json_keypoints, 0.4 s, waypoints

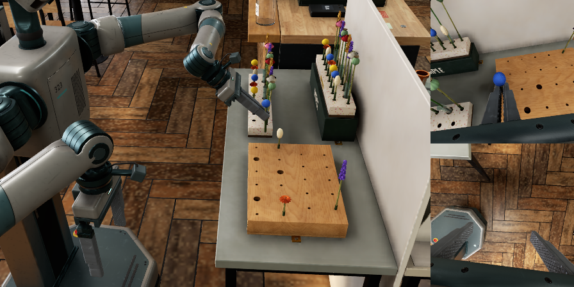R 378 -423 187, 0 0 -100, 0 -100 0, 128. L 656 159 169, 74 7 -67, 9 -100 0, 5. Base. Camera 715 -1048 926, -14 80 -58, 99 16 -1
{"right": {"points": [378.0, -423.7, 306.7, 377.9, -349.4, 186.8, 377.6, -497.4, 186.5]}, "left": {"points": [567.4, 150.8, 249.2, 657.6, 146.6, 169.2, 655.2, 171.9, 169.2]}, "base": [0.0, 0.0, 0.000]}

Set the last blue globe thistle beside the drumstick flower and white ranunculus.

{"right": {"points": [377.6, -422.9, 307.1, 377.7, -348.9, 187.1, 377.4, -496.9, 187.1]}, "left": {"points": [515.4, 328.3, 228.5, 605.6, 323.5, 148.4, 603.1, 350.1, 148.5]}}
